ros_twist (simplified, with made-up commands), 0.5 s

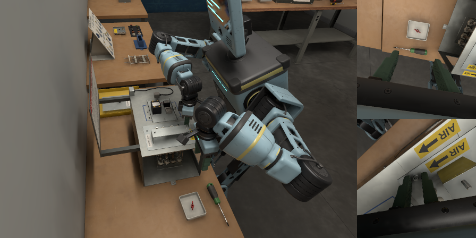R 317 64 977, 0 0 -100, 40 92 0, 19. L 369 364 1094, 0 -1 -100, -1 -100 1, 64. Base. Camera 618 822 1715, -24 -71 -66, -96 27 6

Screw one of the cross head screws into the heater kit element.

right_twist: {linear: {x: 0.001, y: 0.001, z: 0.000}, angular: {x: 0.01, y: 0.00, z: 2.23}}
right_gripper: {position: 0.019}
left_twist: {linear: {x: 0.000, y: 0.000, z: 0.000}, angular: {x: 0.00, y: 0.00, z: 0.00}}
left_gripper: {position: 0.064}
cmd_vel: {linear: {x: 0.000, y: 0.000}, angular: {z: 0.000}}
